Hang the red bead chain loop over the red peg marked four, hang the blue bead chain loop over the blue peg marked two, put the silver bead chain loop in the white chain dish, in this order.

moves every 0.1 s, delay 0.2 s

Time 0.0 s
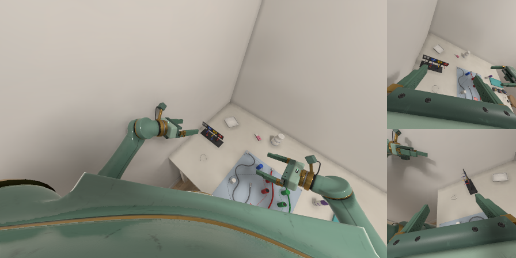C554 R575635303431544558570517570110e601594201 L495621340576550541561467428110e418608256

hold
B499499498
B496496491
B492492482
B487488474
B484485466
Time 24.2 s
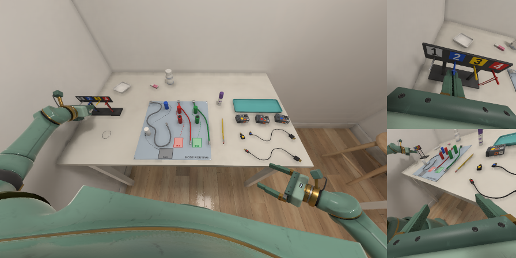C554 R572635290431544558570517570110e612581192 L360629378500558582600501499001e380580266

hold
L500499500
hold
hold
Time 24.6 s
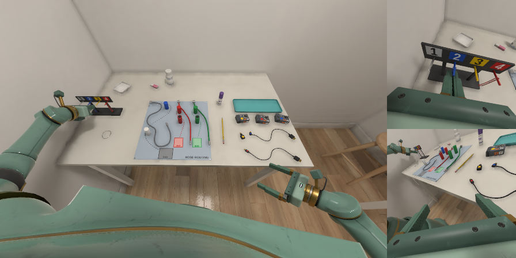C554 R572635290431544558570517570110e612581192 L360629379500558582600501499001e380580266

hold
hold
hold
hold
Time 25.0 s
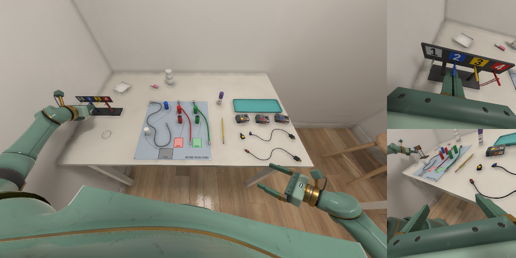C554 R572635290431544558570517570110e612581192 L360629379500558582600501499001e380580266

hold
hold
hold
L500500500500500500523
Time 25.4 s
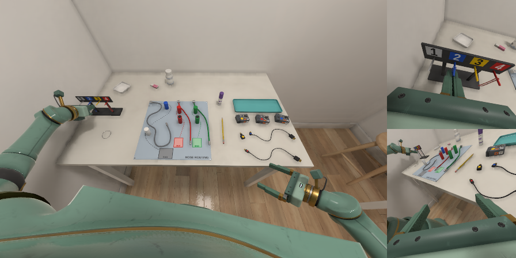C554 R572635290431544558570517570110e612581192 L360629379500558582600501499001e380580266

L500501500
hold
L501500499
L500499494
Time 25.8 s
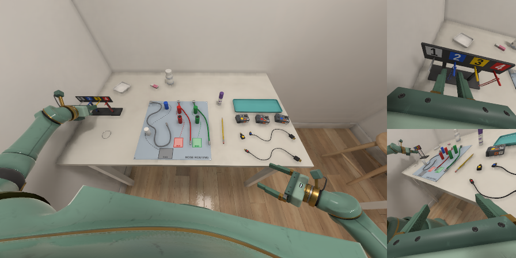C554 R572635290431544558570517570110e612581192 L360629379500558582600501499024e381580267

L500498487
L501497479
L503498472499500500511
L511502468496501500500
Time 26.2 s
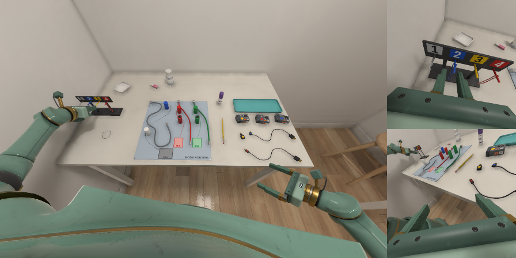C554 R572635290431544558570517570110e612581192 L360629376500558582600500499024e379580263

L520506465492503500521
L528510461488504500500e492493471
L531511458487504500512
L531512458487504500500
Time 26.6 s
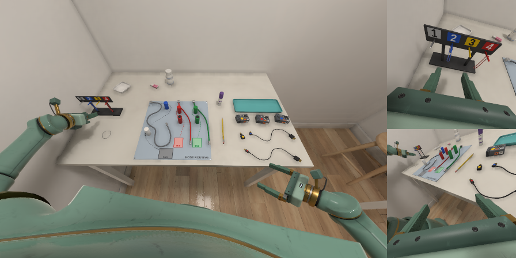C554 R572635290431544558570517570110e613581192 L365630363501562578600501498050e375578251

L528510462488504500504
L520508473491503500500
L513505483494502500500
L507503492
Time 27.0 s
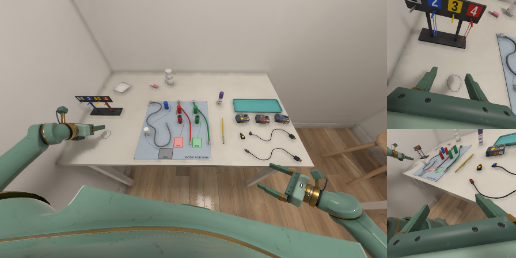C554 R572634290431544558570517570110e613580192 L378634345505576565600500492066e373574239

L502501497
hold
hold
hold
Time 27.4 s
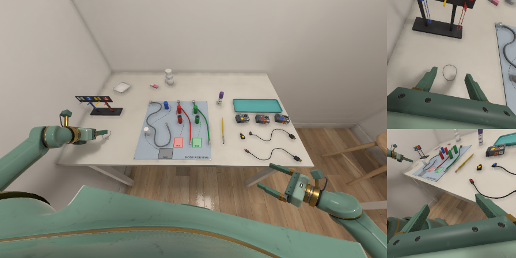C554 R572634290431544558570517570110e613580192 L380635342506578562600500491066e372573238

L500504504
L500510508
L500517512
L501521512500500500496
L501519508
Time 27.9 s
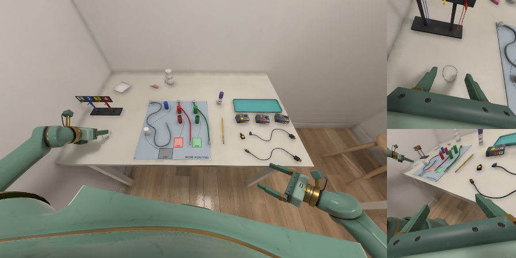C554 R572634290431544558570517570110e613580192 L380637343506579562600500491066e373574240

L500513502
L499506499
L500502500
hold
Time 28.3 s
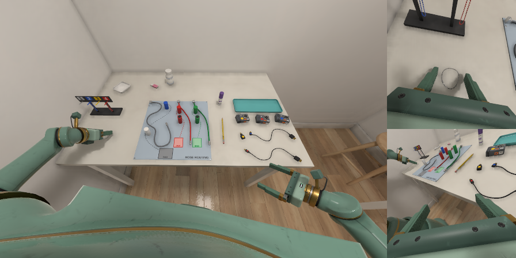C554 R572634290431544558570517570110e613580192 L380645347506579562600500491062e376579244

hold
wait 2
L500500499
L500502499
L500504500
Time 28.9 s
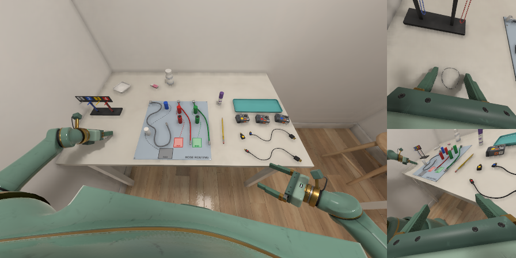C554 R572634290431544558570517570110e613580192 L380646347506579562600500491062e376579244

L500505500
L500505500
L500504500
L500500500
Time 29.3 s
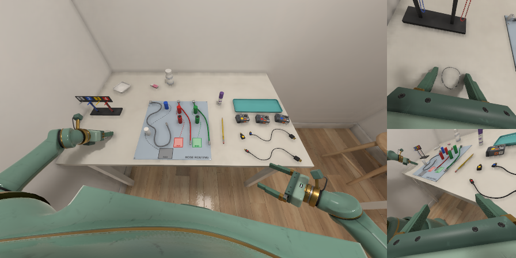C554 R572634290431544558570517570110e613580192 L380647347506578562600500491062e376580245

hold
hold
hold
hold
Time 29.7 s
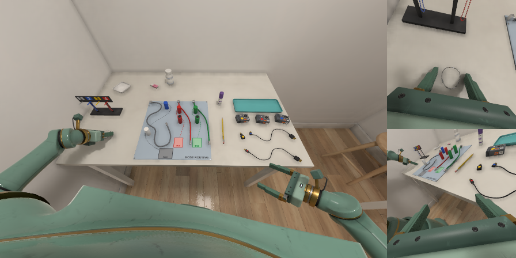C554 R572634290431544558570517570110e613580192 L380647347506579562600500491062e376580245

hold
L500501500
L500502500500500500460
L500502500499500500460
L499502500499500501460
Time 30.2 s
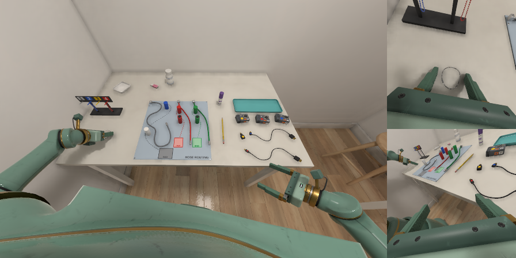C554 R572634290431544558570517570110e613580192 L380647347506578562600500491062e376580245

L500502500500499501490
L499502500500499500492
L499502501500500500494
L500502501500500500487
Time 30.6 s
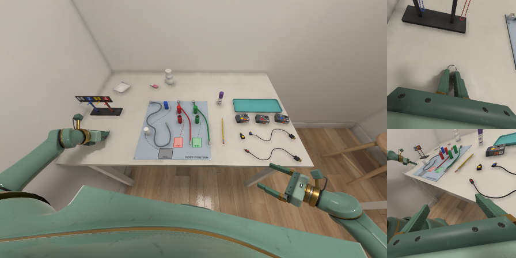C554 R572634290431544558570517570110e612580192 L380647347506579561600500491012e376580245

hold
hold
hold
hold
hold
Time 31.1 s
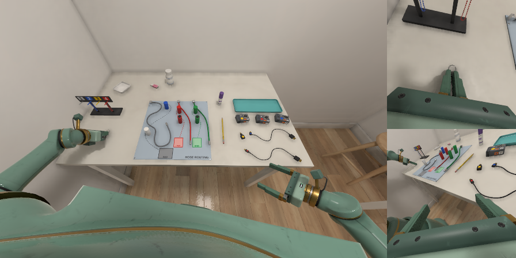C554 R572634290431544558570517570110e612580192 L380647347506579561600500491000e376580245

L500495501
L500487501
L500474501
L500462500
L500453500
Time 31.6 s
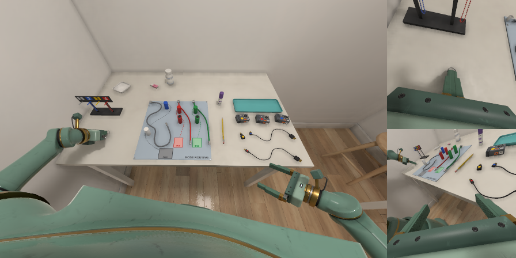C554 R572634290431544558570517570110e613580192 L380645347506579561600500491000e375578244

L501449500
L501450501
L501454501
L501465501500501500500
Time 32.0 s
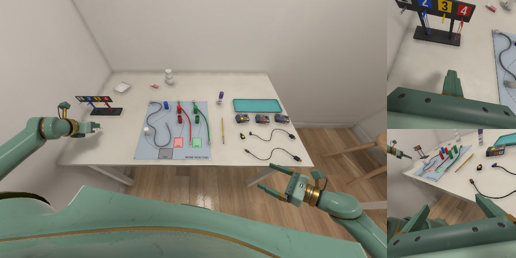C554 R572634290431544558570517570110e613580192 L380627347505579562600500491000e370569242

L500477500
L500489500
hold
hold
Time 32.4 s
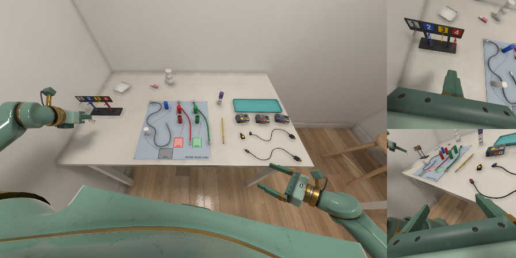C554 R572634290431544558570517570110e613580192 L380612347506579561600500491000e367563242

hold
hold
hold
hold
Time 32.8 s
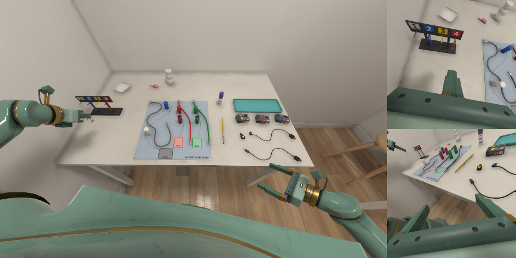C554 R572634290431544558570517570110e613580192 L380611347506579561600500491000e367563242

hold
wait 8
B501501497
B503503488
B506505475
